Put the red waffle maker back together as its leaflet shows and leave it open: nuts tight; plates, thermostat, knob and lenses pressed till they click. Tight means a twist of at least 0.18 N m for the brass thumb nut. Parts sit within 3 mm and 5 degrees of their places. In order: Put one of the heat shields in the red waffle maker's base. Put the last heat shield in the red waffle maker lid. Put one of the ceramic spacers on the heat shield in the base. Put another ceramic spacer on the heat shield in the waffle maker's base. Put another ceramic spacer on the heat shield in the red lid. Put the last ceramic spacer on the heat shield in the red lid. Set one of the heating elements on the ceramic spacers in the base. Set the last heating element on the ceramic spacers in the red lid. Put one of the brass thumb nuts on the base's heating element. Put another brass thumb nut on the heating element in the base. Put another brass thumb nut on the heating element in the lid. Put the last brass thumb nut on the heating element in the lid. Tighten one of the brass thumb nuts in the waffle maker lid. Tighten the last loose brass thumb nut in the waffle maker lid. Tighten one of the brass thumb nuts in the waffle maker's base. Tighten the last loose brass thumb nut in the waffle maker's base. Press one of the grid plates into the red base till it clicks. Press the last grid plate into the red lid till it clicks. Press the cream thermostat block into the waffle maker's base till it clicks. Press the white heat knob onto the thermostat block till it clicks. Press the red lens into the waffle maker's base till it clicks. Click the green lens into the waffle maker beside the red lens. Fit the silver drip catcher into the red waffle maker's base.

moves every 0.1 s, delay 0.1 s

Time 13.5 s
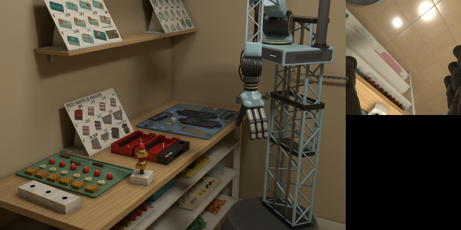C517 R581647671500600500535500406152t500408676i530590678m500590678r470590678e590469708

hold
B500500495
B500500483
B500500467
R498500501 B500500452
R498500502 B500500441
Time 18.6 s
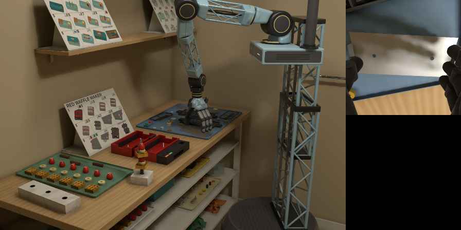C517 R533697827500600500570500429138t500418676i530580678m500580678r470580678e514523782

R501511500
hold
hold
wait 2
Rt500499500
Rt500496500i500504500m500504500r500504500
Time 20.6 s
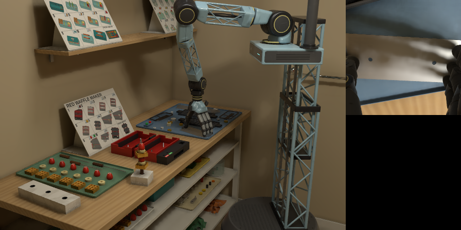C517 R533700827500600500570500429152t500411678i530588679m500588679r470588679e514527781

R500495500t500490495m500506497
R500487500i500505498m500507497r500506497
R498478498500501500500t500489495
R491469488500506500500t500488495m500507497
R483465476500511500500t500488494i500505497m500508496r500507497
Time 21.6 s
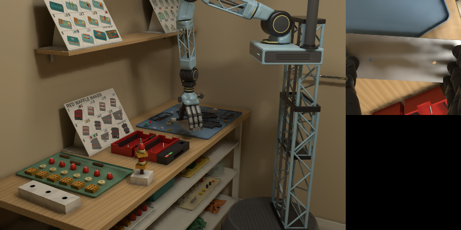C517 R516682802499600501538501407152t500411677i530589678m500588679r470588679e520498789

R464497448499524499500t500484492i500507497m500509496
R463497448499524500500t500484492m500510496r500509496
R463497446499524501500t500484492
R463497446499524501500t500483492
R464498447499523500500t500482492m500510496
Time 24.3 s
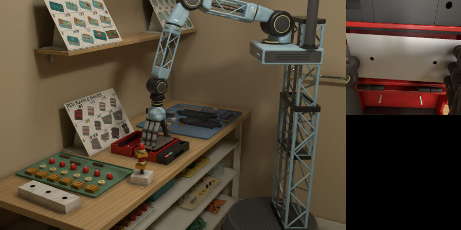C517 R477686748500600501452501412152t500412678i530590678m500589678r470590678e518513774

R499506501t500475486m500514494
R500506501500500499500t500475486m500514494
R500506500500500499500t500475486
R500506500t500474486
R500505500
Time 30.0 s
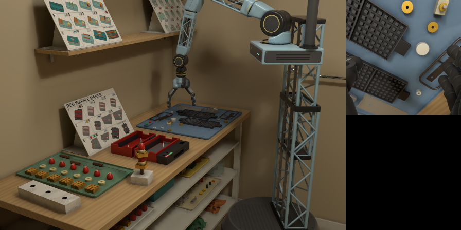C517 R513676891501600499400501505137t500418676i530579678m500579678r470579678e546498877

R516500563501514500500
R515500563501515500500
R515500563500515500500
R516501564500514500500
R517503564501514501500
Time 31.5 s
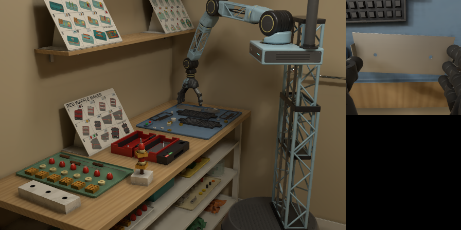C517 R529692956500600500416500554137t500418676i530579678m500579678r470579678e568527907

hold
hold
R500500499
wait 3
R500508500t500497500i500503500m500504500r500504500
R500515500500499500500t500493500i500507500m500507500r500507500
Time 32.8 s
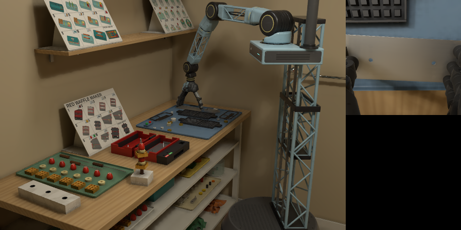C517 R529699956500600500415500553152t500411677i530590678m500587679r470588679e567534907

Rt500496499m500504499r500503499
Rt500495498r500504498
Rm500505498
Rt500494497
Rm500506498r500505498
Rt500493496m500506497
R500499500m500507497r500506497
R500496500t500492496
R500486499m500508497r500507497
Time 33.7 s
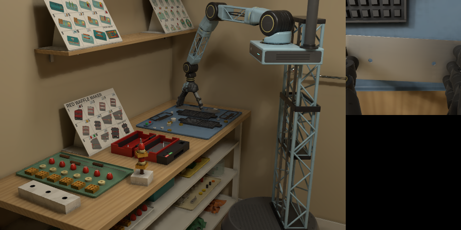C517 R529699956500600500415500553152t500411677i530590678m500587679r470588679e567533907

R499476497t500491496
R494467486500503500500t500490496
R487464471500507500500m500509496r500507498
R480470455500510500500t500490496r500507498
R475479445500512499500t500489495r500508497
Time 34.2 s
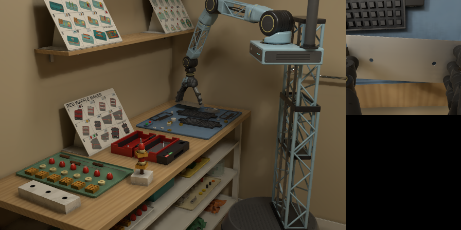C517 R526686949499600500418499558152t500411677i530590678m500588679r470588679e563516901

R474489440499513499500t500488494m500510496
R473493441499513499500m500510495
R474497440500513499500t500487493m500510495r500508496
R473497439500513500500m500510495
R473498438500514500500t500486493m500511495r500509496
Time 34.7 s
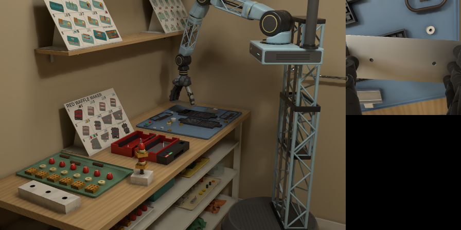C517 R513681919500600500434500575152t500410677i530590678m500588678r470588679e545507881

R474498440500514500500
R474499440500513499500t500486493m500512495
R473499440499513500500t500485493r500510496
R473499439499513500500
R474498441500513500500m500513495
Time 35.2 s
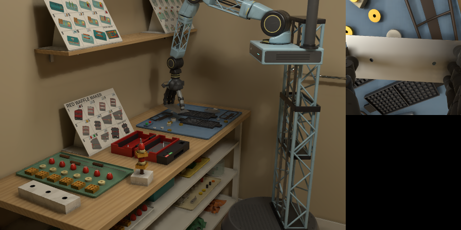C517 R499681888500600500455500589152t500410677i530590678m500588678r470588679e530504858

R474498440500513500500t500484492r500511495
R473498439500513500500
R474498440500513500500t500483492m500514494
R474499440500513500500t500482491m500514493r500511495
R473499439500513500500r500512495
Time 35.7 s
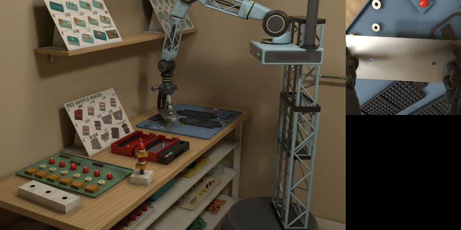C517 R485680857500600500477500597152t500411677i530590678m500588679r470588679e520504830

R473499440500513500500t500481490m500515493r500513494
R474498440500513500500m500516493
R474499440500513500500t500480489
R473499439500513500500m500517492
R473499440501513500500t500479488r500514494
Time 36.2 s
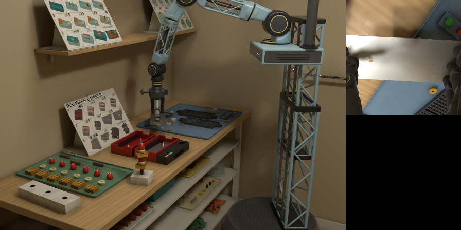C517 R472679826500600500502500600152t500411677i530590678m500588679r470588679e516507800

R474498440500513500500t500479488
R474498439500513500500t500479488m500517491r500514493
R474499440500513501500t500478488m500517491
R473499440500513501500t500478488m500518491
R474499440500513500500t500478488r500515493
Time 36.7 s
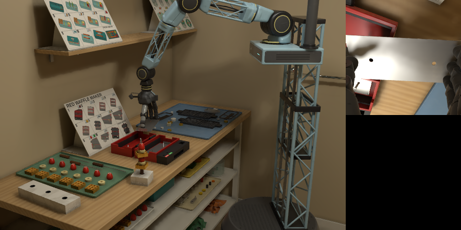C517 R458679795500600500526500597152t500410676i530590678m500588678r470588678e518515771

R474499441500513500500m500519491r500516493
R475503444500512501500
R478507452500510501500m500520491
R487513468500507501500t500479489
R493516485m500520491r500517492
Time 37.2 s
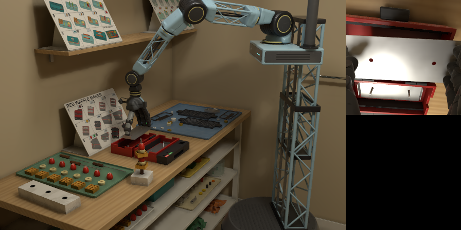C517 R446680768501600500545500589152t500410676i530590678m500588679r470588679e522527753

R498512496m500520490
Rm500520490
Rm500520490
Rm500521490
Rr500517492
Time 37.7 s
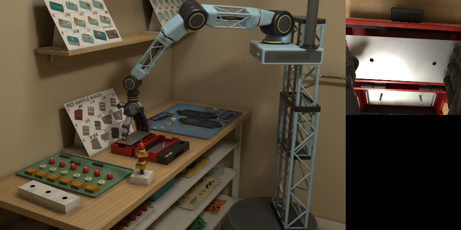C517 R445684765500600500547500588152t500411677i530590678m500589679r470589678e522530753

Rt500478489
R500499501m500520489
Rm500520489
hold
Rt500476486
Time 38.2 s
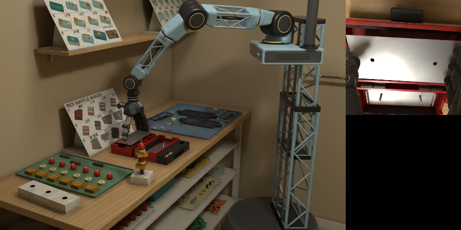C517 R445684766500600500547500588152t500413678i530590678m500590678r470590678e522530753

Rt500475486
Rt500474485
Rt500474486
R500501501t500473486
R500503501499501500500r500515493
R500505502t500473485r500515492
R500506502498501501500
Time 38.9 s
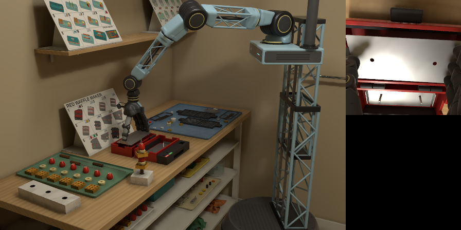C517 R445685766500600499547501588152t500412678i530590678m500589678r470590679e521531754

R500506502t500472484r500516492
R500505502499501501500t500472483m500521489
R500505501499501501500t500471483
R500506500m500522489
R500506500
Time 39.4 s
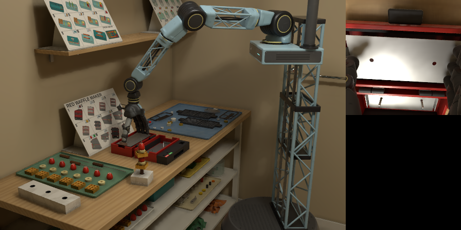C517 R444688767498600497549503587152t500410677i530590678m500588679r470588679e520532756

R500505500t500472483m500523488r500518491
R500504500m500524488
R500503500r500518491
R500503499r500519491
R500502499m500524487
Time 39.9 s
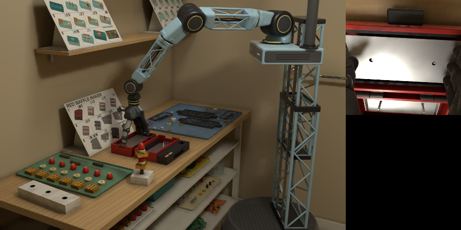C517 R444691767498600497549503587152t500410676i530590678m500588679r470589678e520534756

R500504499m500524487r500519491
R500505500m500524487
R500506500
R500505500
R500505500m500525487
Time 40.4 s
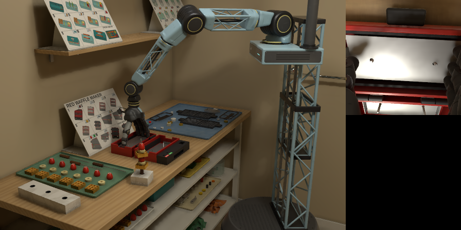C517 R444693766498600497549503587152t500411677i530590678m500589678r470589678e520537756

R500505500r500519491
R500506500
R500506500t500471483
R500506501
R500505501
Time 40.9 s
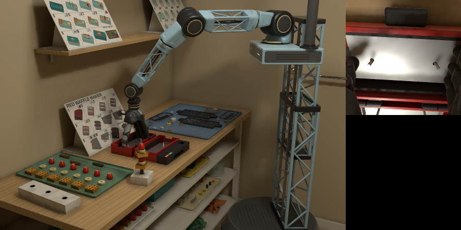C517 R444696766498600497549503587152t500411677i530590678m500589678r470590678e519540757

hold
hold
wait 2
R501501499t500471484
hold
Rt500472484
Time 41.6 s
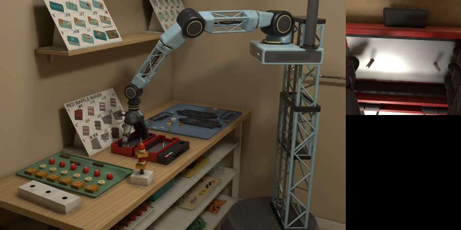C517 R444697766498600497549503587152t500412677i530590678m500589678r470590678e519540757

hold
hold
Rt500475487m500521490r500516492
Rt500495497i500497500m500502498r500501498
Rt500501499i500496500m500497500r500497500
R500500500t500502499i500496500m500496500r500495500
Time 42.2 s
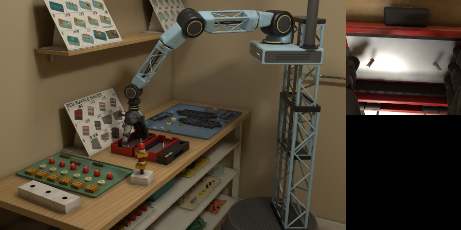C517 R444697766498600497549503587152t500411676i530588679m500589678r470590678e519540757

R500499500t500504500i500496499m500494500r500494500
R500496501i500496499m500495500r500495500
R500494501t500512504i500495502m500494502r500494502
R500489500t500499500i500499500m500499500r500499500
R500484500t500502501i500498501m500498501r500498501
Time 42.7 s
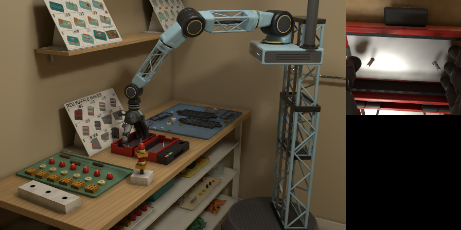C517 R444696766498600497549504587139t500419678i530581679m500581679r470581679e520538757

R500475500t500510502i500493501m500494501r500494501
R499471500t500498498i500502499m500501499r500501499
R500474500t500496498i500503499
R500481500
R500490500
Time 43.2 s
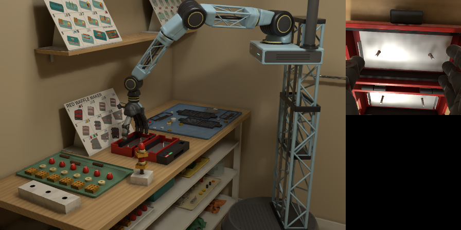C517 R444684766498600497549504587140t500417677i530581679m500581678r470581678e521527756

Rr500501500
hold
hold
hold
Rt500499500i500508498m500502500r500507498
Rt500496500i500522492m500504500r500521493
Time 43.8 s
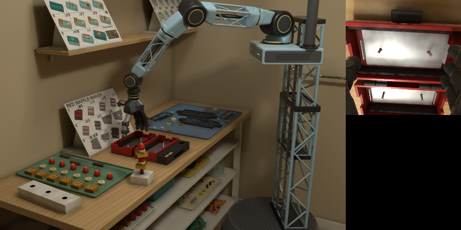C517 R444682766498600497549503587144t500415676i530583678m500582678r470584678e521527756

Rt500493500i500528489m500507500r500528488
Rt500493500i500527486m500506500r500528486
Ri500519488m500504500r500519488
Ri500512492
Ri500507495r500507495
